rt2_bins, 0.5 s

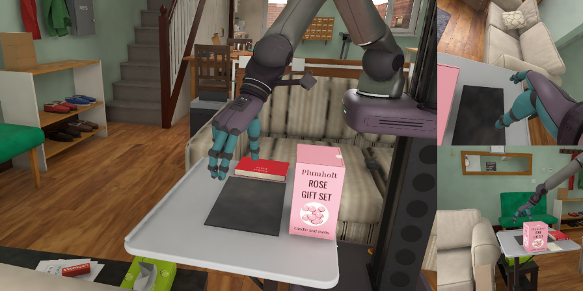R 404 526 430, 2 -3 -100, 48 88 -2, 96, tips 15 -12 123, 24 106 124, 6 106 125, -10 40 66, -22 39 59. Camera 299 1162 698, 21 -92 -34, -97 -23 2

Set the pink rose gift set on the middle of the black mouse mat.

0 106 125 164 130 128 60 0 128 128 128 128 128 128 128 128 128 128 128 128 128 128 128
